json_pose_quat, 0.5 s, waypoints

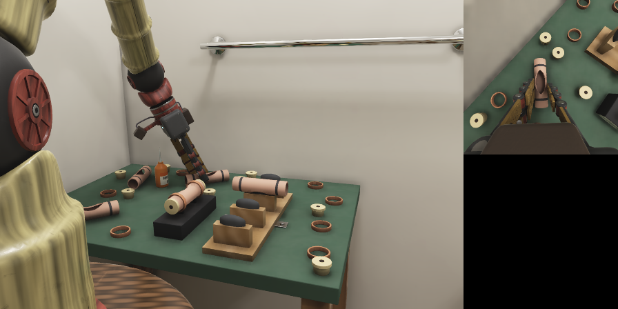R 740 -129 32, 14 -40 -91, -95 -32 0, 29. Camera -233 -183 336, 97 -3 -26, -4 -100 -2
{"arm": {"position": [0.740, -0.129, 0.032], "rotation": [0.127, 0.794, -0.568, 0.176], "gripper": 0.029}}

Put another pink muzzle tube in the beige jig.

{"arm": {"position": [0.740, -0.130, 0.039], "rotation": [0.125, 0.794, -0.568, 0.177], "gripper": 0.019}}
